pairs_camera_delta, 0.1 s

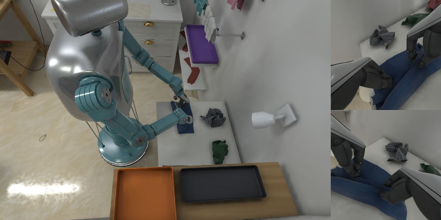R 117 79 1186, -32 25 91, 95 11 30, 2, tips 15 42 123, 21 58 125, 4 60 125. L 111 -12 1241, -29 70 65, -95 -10 -30, 0, tips 14 -43 125, 22 -49 125, 4 -48 126. Base. Camera 1079, 8 -51 -86

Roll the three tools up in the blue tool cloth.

R: position x=+1 y=+0 z=+0 grip=-2 thumb thumb_x=+0 thumb_y=+1 thumb_z=+0 index index_x=+1 index_y=-2 index_z=-1 middle middle_x=+0 middle_y=+0 middle_z=-1 | L: position x=+1 y=-1 z=-2 grip=+1 thumb thumb_x=+2 thumb_y=-8 thumb_z=-3 index index_x=-1 index_y=+5 index_z=-2 middle middle_x=+0 middle_y=+1 middle_z=-1 | base forward=+0 left=+0 turn_left=+0.0
